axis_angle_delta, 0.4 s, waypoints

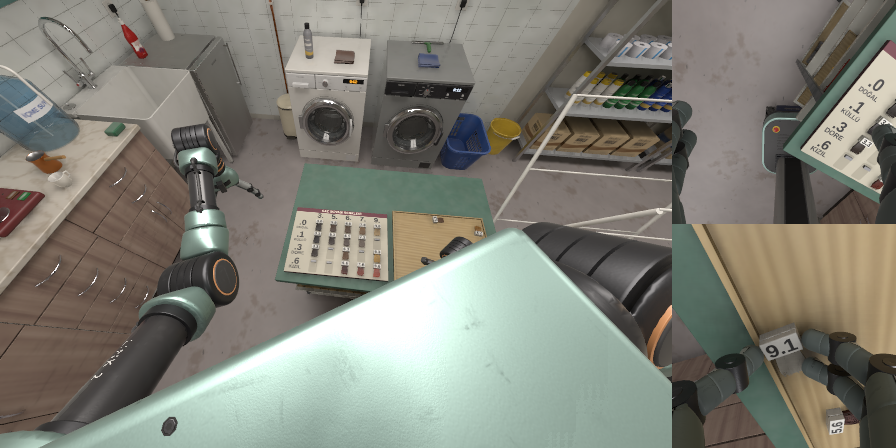R 170 -469 26, -10 -16 -98, 71 -71 4, 27, tips 0 -24 145, 12 21 147, -12 21 146. L 614 91 251, 0 0 -100, 0 -100 0, 126, tips 0 75 145, 12 -74 147, -12 -74 147. Base. Head -24 60. Camera 114 -29 830, 45 -20 -87, -41 -91 0

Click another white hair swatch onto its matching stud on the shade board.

right position: 0.0 -0.1 0.6; gripper: 0.0; thumb: 0.0 1.9 -0.7; index: 0.0 -1.6 -0.6; middle: 0.0 -1.4 -0.4
left position: 0.0 0.0 0.0
